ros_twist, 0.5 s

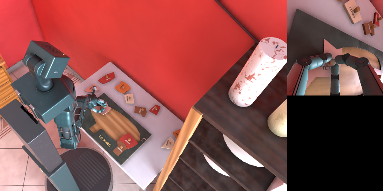R 376 80 41, 51 -42 -75, -26 -91 33, 12, tips 0 -17 152, 7 4 149, -15 9 152. Base. Camera -202 -645 1736, 42 30 -86, 68 -73 8

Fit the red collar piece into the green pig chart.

twist: {linear: {x: 0.038, y: -0.037, z: 0.059}, angular: {x: -0.01, y: -0.02, z: -0.04}}
gripper: {position: 0.052}
thumb: {thumb_x: 0.000, thumb_y: -0.038, thumb_z: 0.001}
index: {index_x: 0.043, index_y: 0.024, index_z: 0.006}
middle: {middle_x: -0.035, middle_y: 0.021, middle_z: 0.001}
cmd_vel: {linear: {x: 0.000, y: 0.000}, angular: {z: 0.000}}
